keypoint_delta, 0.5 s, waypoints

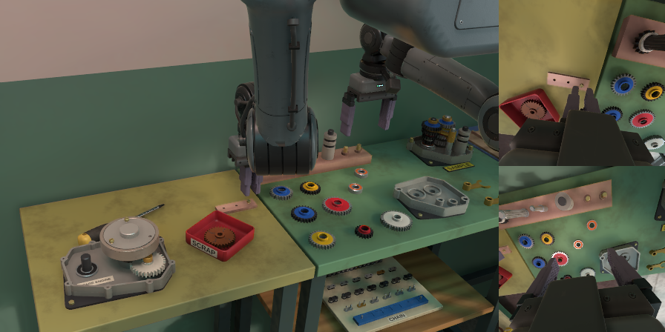R 293 526 1129, 0 100 0, 91 0 41, 94. L 37 633 1013, 0 100 0, 91 0 42, 14. Base. Camera 682, 3 50 87, 100 -5 0

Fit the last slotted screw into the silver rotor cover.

R500500500 L498528501501500500501500500 B500500500
